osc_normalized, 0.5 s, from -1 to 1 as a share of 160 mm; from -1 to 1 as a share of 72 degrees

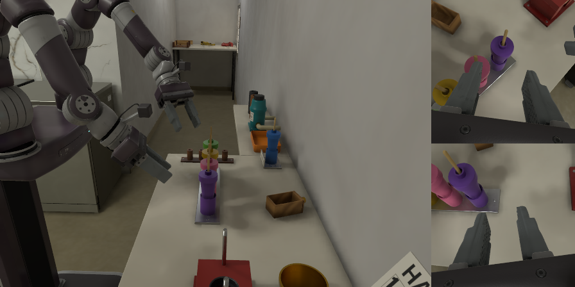R 457 -261 179, 69 14 -71, 21 -98 1, 34. L 493 -87 235, 43 -57 -70, -79 -61 0, 50. Base. Camera 581 -889 519, -1 92 -39, 100 2 2

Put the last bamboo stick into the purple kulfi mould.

done
